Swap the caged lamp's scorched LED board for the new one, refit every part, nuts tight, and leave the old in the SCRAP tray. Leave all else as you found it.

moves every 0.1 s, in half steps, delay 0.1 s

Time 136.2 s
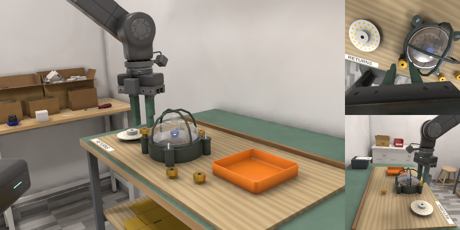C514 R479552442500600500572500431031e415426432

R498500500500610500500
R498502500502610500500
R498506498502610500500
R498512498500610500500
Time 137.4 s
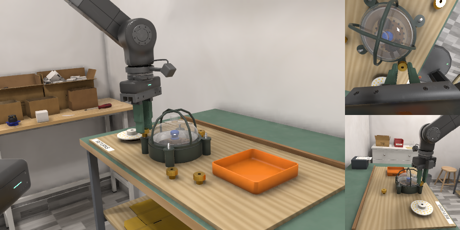C514 R479555442500600500450500413023e418428433

R498498500500412500500
R498498500500394500500
R498498500500390500500
R498498500500390500500
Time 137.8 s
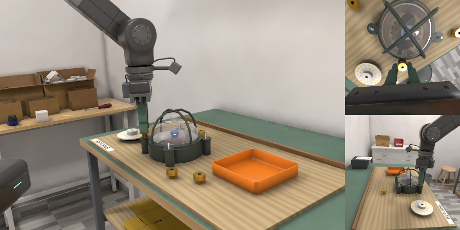C514 R479555442500600500523500403023e418428433

R498498500500390500500
R498498500500390500500
R498498500500390500500
R498498500500388500500
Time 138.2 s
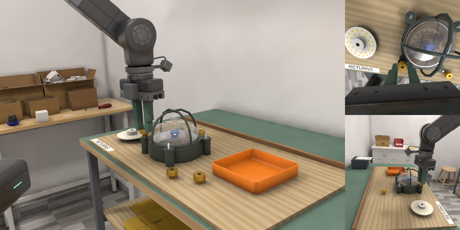C514 R479555442500600500582500442023e417428433

R498498500500388500500
R498498500500390500500
R498498500500390500500
R498498500500390500500
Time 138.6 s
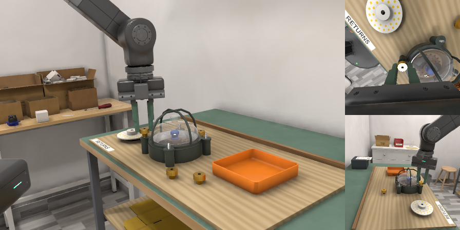C514 R479555442500600500595500532023e417428433

R498498500500390500500
R498498500500390500500
R498498500500390500500
R498498500500390500500
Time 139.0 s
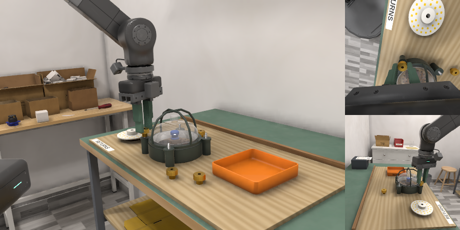C514 R479555442500600500540500592023e417428432

R498498500500396500510
R498498500500436500508
R498498500500478500500
hold
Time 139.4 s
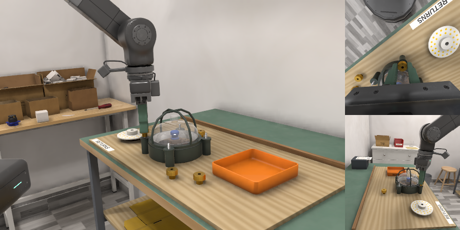C514 R479555442500600500492500600023e417427432

hold
hold
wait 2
R498490498500546500500
R498484498500592500500
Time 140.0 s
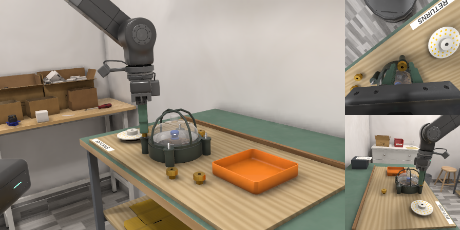C514 R478555442500600500496500600031e417427432

R498484498500608498500
R498488500500610500500
R498494500500610500500
R500498500500610500500
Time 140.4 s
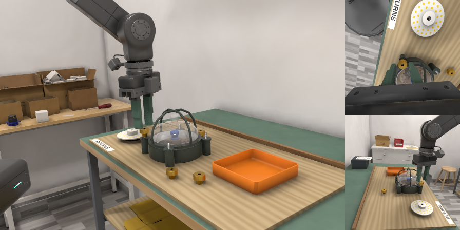C514 R478552442500600500570500571031e415426432

R498498500500610500500
R498498498500610500500
R498498498500610500500
R498500500502610500500
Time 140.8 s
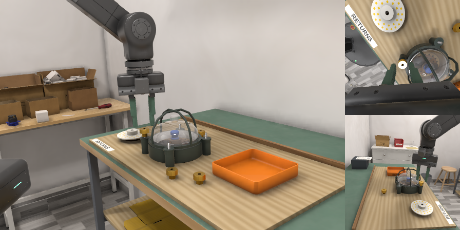C514 R478552442500600500600500496031e415426432

R498500500500610498500
R498498498500610500500
R498498500500610500500
R500500500500610500500
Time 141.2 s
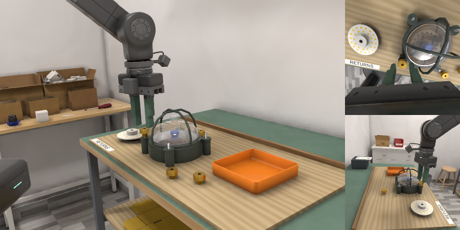C514 R478552442500600500565500424031e415426432

R498504500502610500500
R498506498502610500500
R498510498500610500500
R498514500500604500469
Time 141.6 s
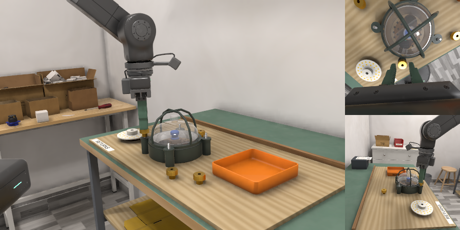C514 R479553442500600500497500400031e416427432

R498510500500564500500
R498504500500522500500
hold
R498500498500492500500
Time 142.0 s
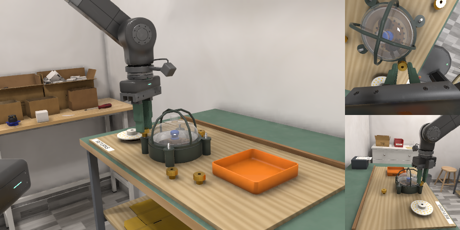C514 R479555442500600500450500414023e417427432

R498500498500450500500
R498500500500406500500
R498500500500386500500
R498500500500382500500
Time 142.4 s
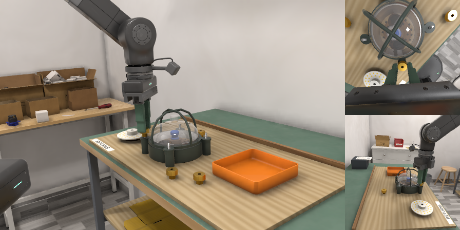C514 R479555442500600500495500400023e417427432

R498500498500382500500
R498500498500382500500
R498500500500384500500
R498500500500384500500
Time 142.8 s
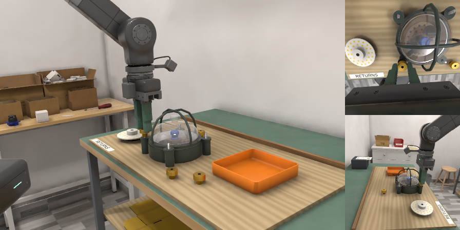C514 R479555442500600500574500433023e417427432

R498500498500382500500
R498500498500382500500
R498500498500382500500
R498500500500380500500
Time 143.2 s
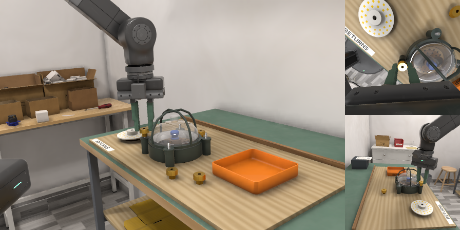C514 R479555442500600500600500504023e417427432

R498498500500382500500
R498496500500382500500
R498494498500382498500
R500494498500390498500
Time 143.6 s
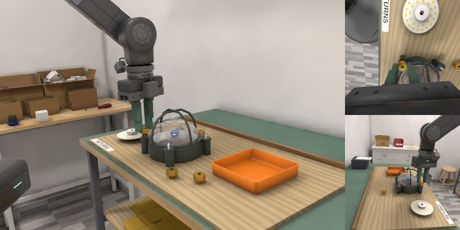C514 R478555442500600500550500587023e417427432

R500496500500432500500
R498498500500476500500
hold
hold
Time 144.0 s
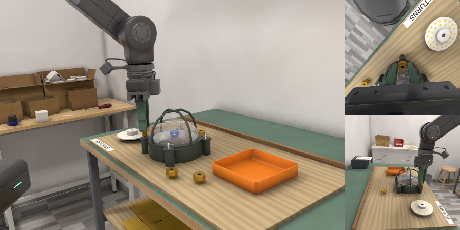C514 R478554442500600500510500599023e417427432

R498482500
R496468501
R482476507
R467496514
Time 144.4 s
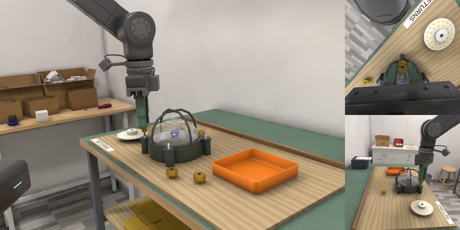C514 R478551442500600500511500599023e414426431

R451524525
R439544531
R449556525
R465558516
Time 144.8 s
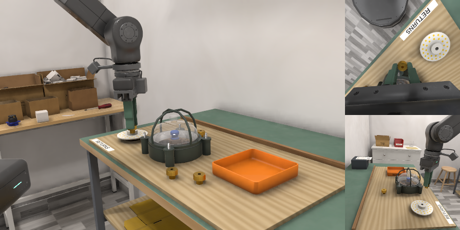C514 R467557448501600500511500599023e412426436

R482548507
R496532501
R498516498
hold
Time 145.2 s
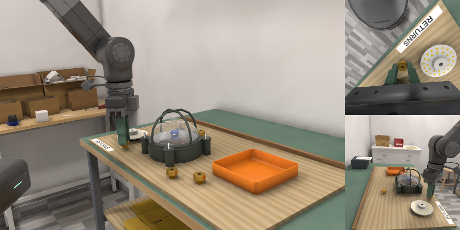C514 R464566450500600500511500599023e416428439

hold
R498500500500500500512
hold
hold
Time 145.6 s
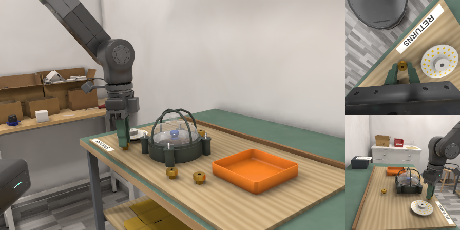C514 R464566450501600500511500599023e416429439

hold
R500496498
R500478498500504500500
R503458496500514500510
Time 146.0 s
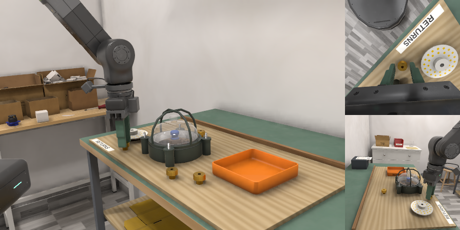C514 R464566450500600500511500599035e416429439

R511438494500540500500
R524424490500566500500
R539414487500586500500
R552414481500598500500
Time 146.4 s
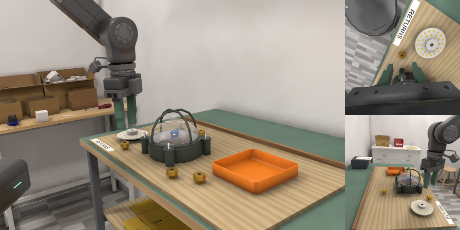C514 R468551448500600500546500589045e409424434

R568430476500602500500
R578452472500602500500
R587474469500602500500
R587488469500596500500
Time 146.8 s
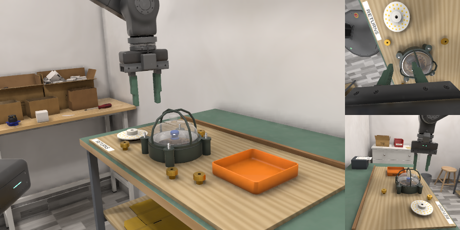C514 R486537442500600500598500522045e412425429

R569496476500574500500
R546498482500550500500
R522498490500524498500
hold
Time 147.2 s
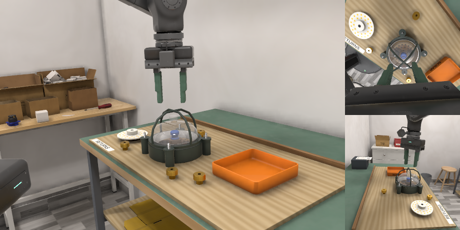C514 R498537438500600500598500482045e420428429

hold
R498498500500500500500
hold
R498502500
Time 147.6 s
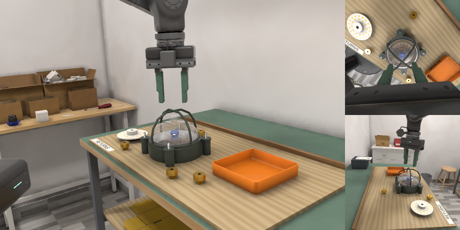C514 R498537438500600500598500481045e420428429

R498516502
R498530502
R498534502
R498528500
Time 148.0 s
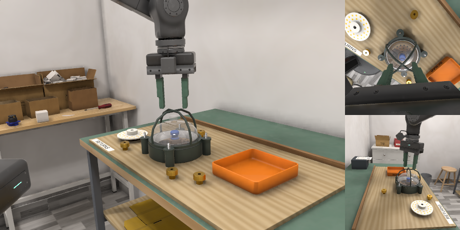C514 R498543439500600500598500481045e423430430

R498514500
hold
hold
R498498498500500500460
R498500498500500500460
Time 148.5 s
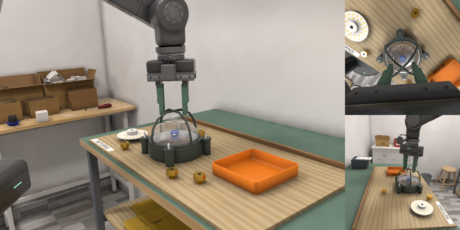C514 R498544439500600500598500482045e424430430

R498500500500500500460
R498498500500500500460
R498498500500500500473
hold
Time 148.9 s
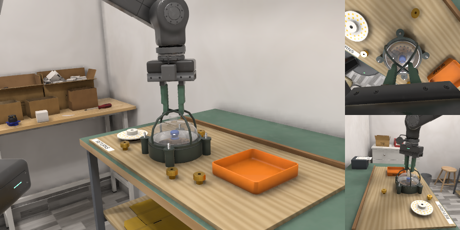C514 R498545439500600500598500482026e424430430

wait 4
R498478498
R498456498
R496446499
R498444500
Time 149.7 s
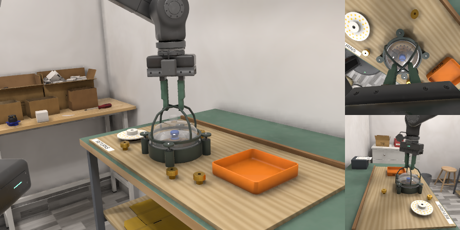C514 R498539439500600500598500481026e421428429

R498446500
R498446502
R497456514
R500468535
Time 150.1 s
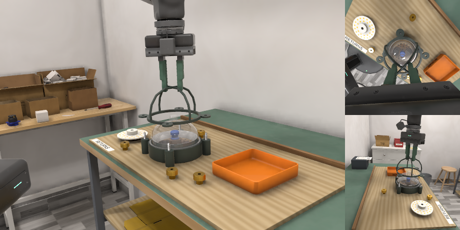C514 R498528439500600500598500481026e416426428

R499484569
R501494602
R501500618
R500506622
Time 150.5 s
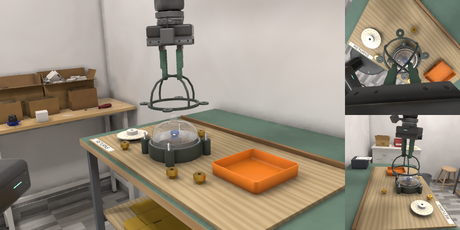C514 R498525457500600500598500481026e417428436

R500514620
R501526616
R501550596
R499576569
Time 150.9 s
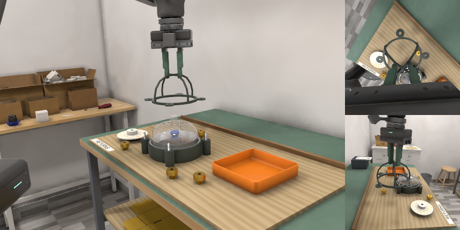C514 R499530483500600499598500482026e422435449

R499592536
R498594512
R498574500
R496546497
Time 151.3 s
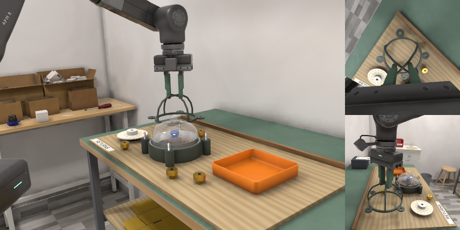C514 R499547490500600500598500481026e427441455

R496520497500500498500
R498504498
hold
hold
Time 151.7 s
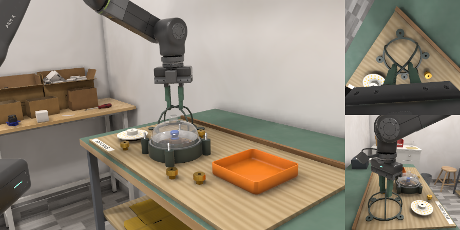C514 R499554490500600500598500482026e429443457

R498500498500500500520
hold
hold
R498498498
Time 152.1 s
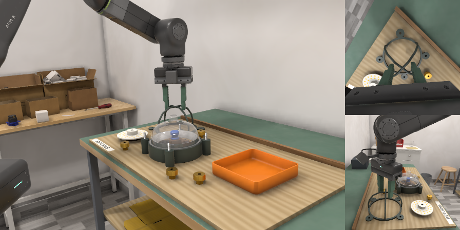C514 R499554490500600500598500481046e430443457

R498486498
R498466498
R499456486
R497460463
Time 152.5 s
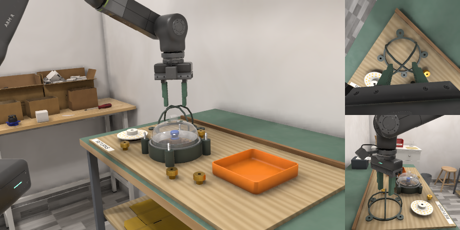C514 R499548489500600500598500482046e428441455

R497470430500500500492
R497478398
R496484379
R495486373
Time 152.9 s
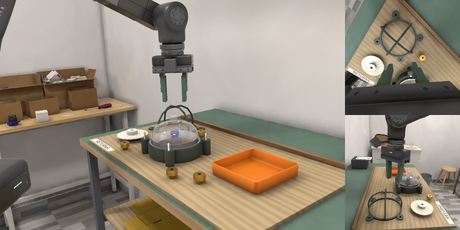C514 R498543469500600500598500481040e425434443

R495488373
R496488377
R496490400
R497492430
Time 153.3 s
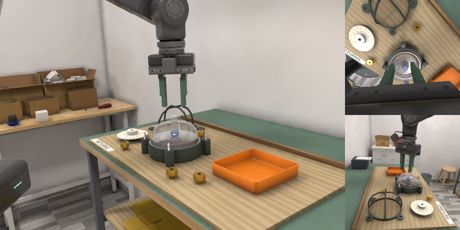C514 R498541446500600500598500481038e423431434

R497496463
R497498485
hold
hold
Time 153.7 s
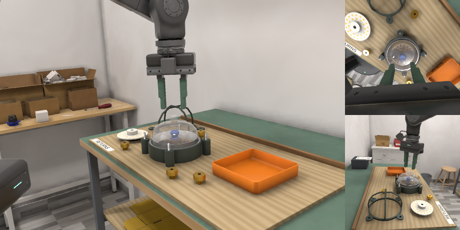C514 R498541439500600500598500482038e422429430

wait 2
R498512500
R498526500
R498530500
R498526500
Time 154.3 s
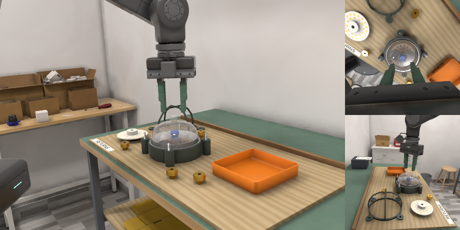C514 R498544439500600500598500482038e424430430

R496514499
R496504497
hold
R498498500500500498494
